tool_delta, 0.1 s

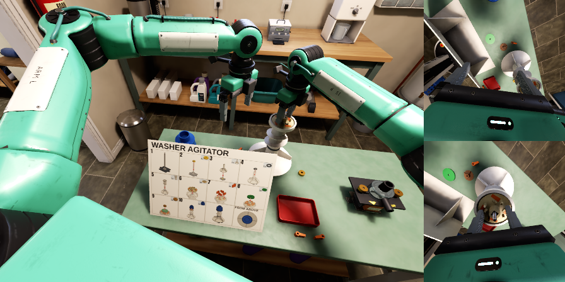R 266 428 520, 0 100 0, 79 0 61, 50. L 78 360 477, 0 100 -1, 72 1 70, 110. Base. Camera 701, 0 73 68, 100 0 0

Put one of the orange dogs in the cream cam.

R500500496 L500500500500500500501 B500500500
